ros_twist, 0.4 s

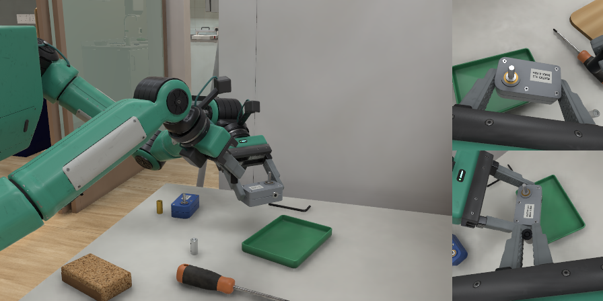R 676 -133 966, 48 52 -71, 74 -67 1, 13. L 721 -79 909, 46 -67 -58, -83 -56 0, 77. Camera 778 -948 1242, -14 95 -28, 99 14 0

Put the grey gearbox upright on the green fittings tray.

right_twist: {linear: {x: 0.103, y: 0.086, z: 0.029}, angular: {x: 0.01, y: 0.00, z: 0.10}}
right_gripper: {position: 0.000}
left_twist: {linear: {x: 0.001, y: -0.001, z: 0.000}, angular: {x: 0.00, y: 0.00, z: 0.00}}
left_gripper: {position: 0.067}
